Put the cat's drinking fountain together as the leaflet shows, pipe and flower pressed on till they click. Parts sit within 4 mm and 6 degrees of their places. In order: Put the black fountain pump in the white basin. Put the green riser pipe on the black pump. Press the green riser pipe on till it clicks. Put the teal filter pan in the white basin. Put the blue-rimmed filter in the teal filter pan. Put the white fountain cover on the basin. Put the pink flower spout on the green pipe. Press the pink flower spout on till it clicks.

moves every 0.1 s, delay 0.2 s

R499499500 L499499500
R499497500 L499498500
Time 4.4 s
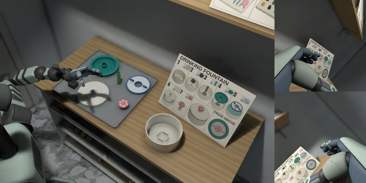C549 R500748324523484596597497476080t513490603i518589604m503590605r489590602e404774252 L447727460568493427428507431081t513510603i518411604m503411605r489410602e331758486

R499493500e500493500 L499493500e500493500
R499487500e500486500 L499486499e500486500
R499480499e500481500 L499480499e500481500
R499475499e501479500 L499476500e501479501
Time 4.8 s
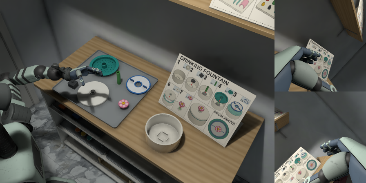C549 R500745324523484596597497476080t513490603i518589604m503590605r489590602e404773252 L447724460568493427428507431081t513510603i518411604m503411605r489410602e331756486

R499474500e501478500 L499474500e501478501
R499476500e501477500 L499475500e501478500
R499478500e500478500 L499478500e500478500
R499479500e500479500 L499480499e499479500
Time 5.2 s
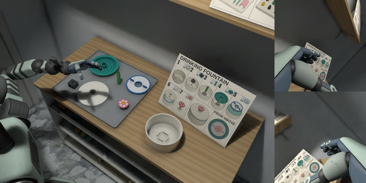C549 R500736324523484596597497476080t513490603i518589604m503590605r489590602e405763252 L447715460568493427428507431081t513510603i518411604m503411605r489410602e331747486

R499478499e500479500 L499478499e500479500
R499479499e499479500 L499478500e500479500
R499479500e499479500 L499479500e499479500
R499477500e500478500 L498478500e499478500
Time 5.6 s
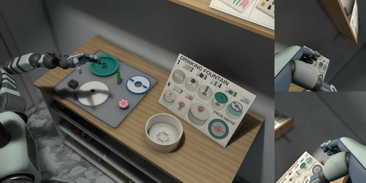C549 R500725324523484596597497476080t513490603i518589604m503590605r489590602e405754252 L447704460568493427428507431081t513510603i518411604m503411605r489410602e331738486

R499478500e500479500 L498479500e499479500
R499480500e500480500 L499479499e500480500
R499482499e499481500 L499482499e499481500
R499487499e498484501 L499488500e498484499
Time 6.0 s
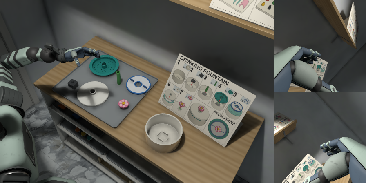C549 R500716324523484596597497476080t513490603i518589604m503590605r489590602e405744252 L447695460568493427428507431081t513510603i518411604m503411605r489410602e331728486

Re498492501 L499494500e498491499
hold
hold
R499498500
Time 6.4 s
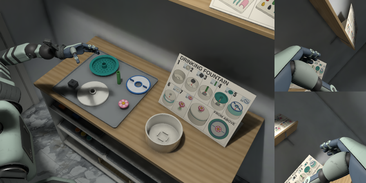C549 R500712324523484596597497476080t513490603i518589604m503590605r489590602e404738253 L447691460568493427428507431081t513510603i518411604m503411605r489410602e331721486

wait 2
Lr500501500
Li501500500r500515501
Li502500500m501500500r500540492
Lm502500500r502552468
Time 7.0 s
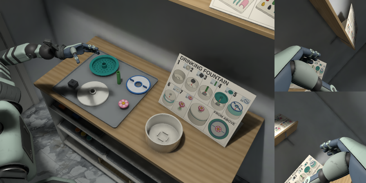C549 R500712324523484596597497476080t513490603i518589604m503590605r489590602e404738253 L447691460568493427428507431081t513510603i518411604m503411605r489410602e331721486

Lr502537454
hold
hold
Lr500500495
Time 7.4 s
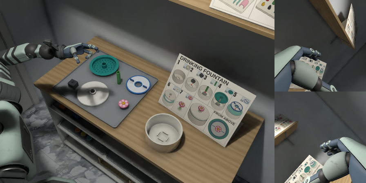C549 R500712324523484596597497476080t513490603i518589604m503590605r489590602e404738253 L447691460568493427428507431081t513510603i520411604m505411605r491465572e331721486

L498500501t500499500i500504501m500501500
L495505507502499503500t500496501i500507501m500505500
L492512516505499506500t500492501i500510501m500508500
L488519526508498509500t500490501i500510500m500510500
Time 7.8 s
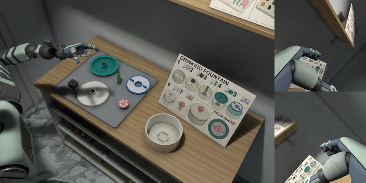C549 R500712324523484596597497476080t513490603i518589604m503590605r489590602e404738253 L447691460568493427428507431081t513510603i520412605m505411605r491466556e330722486

L484524532509497512500t500489500i500504500m500511500
L482527535511497514500t500495500i500504500m500505500
L482528535511497514500t500496500i500504500m500505500
L481529535511497514500t500496500i500502500m500502500
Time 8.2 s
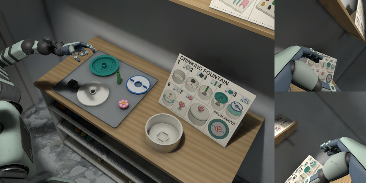C549 R500712324523484596597497476080t513490603i518589604m503590605r489590602e404738253 L442699471570510430429504430064t513499605i520424605m505422605r491466555e326724482

L480528534512497515500t500485499i500505500m500507499r500500499
L479527532512496515500t500498500i500501500m500501500r501500500
L478527531511496514500
L476527529511497514500r500500501
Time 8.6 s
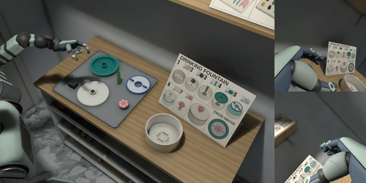C549 R500712324523484596597497476080t513490603i518589604m503590605r489590602e404738253 L434713487568537437432501427052t513492604i520427606m505427605r491466555e323723480

L475527527512497515500t500503500
L473526526512496515500
L472526524511496515500
L469525520511497515500
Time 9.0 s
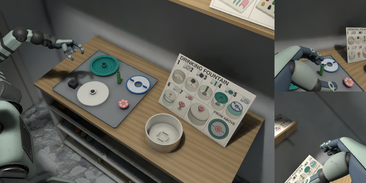C549 R500712324523484596597497476080t513490603i518589604m503590605r489590602e404738253 L423726500560561449436500424053t513493605i520428605m505427605r492466556e321721479

L467524518512497514500
L465524516512497514500
L465526515511497515500e487495489
L469528513510496514500e485491487
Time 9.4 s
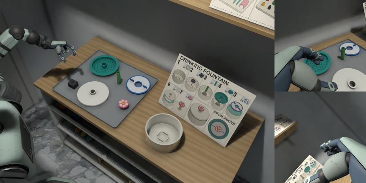C549 R500712324523484596597497476080t513490603i518589604m503590605r489590602e404738253 L409738510547580464440499420054t513494604i520428605m505427605r491466556e317719477

L473531511510497512500e487494488
L483528506507498508500e491500491
L493523502504499505500e495501495
L498514500
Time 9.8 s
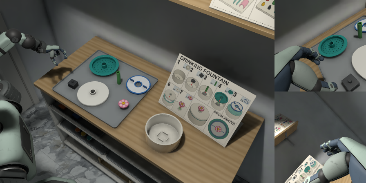C549 R500712324523484596597497476080t513490603i518589604m503590605r489590602e404738253 L395752517530593479444500417054t513494604i520428605m505427605r491466556e311717471

hold
hold
hold
hold
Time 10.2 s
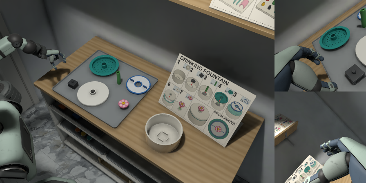C549 R500712324523484596597497476080t513490603i518589604m503590605r489590602e404738253 L393758517526595483445500417054t513494604i520428605m505427605r491466556e310717470

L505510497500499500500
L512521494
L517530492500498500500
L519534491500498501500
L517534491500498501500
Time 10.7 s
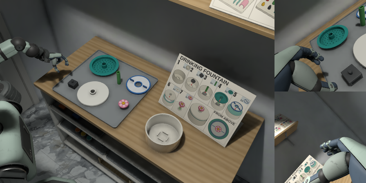C549 R500712324523484596597497476080t513490603i518589604m503590605r489590602e404738253 L396765516526595483446500416054t513494604i520428605m505427605r491466556e311718471

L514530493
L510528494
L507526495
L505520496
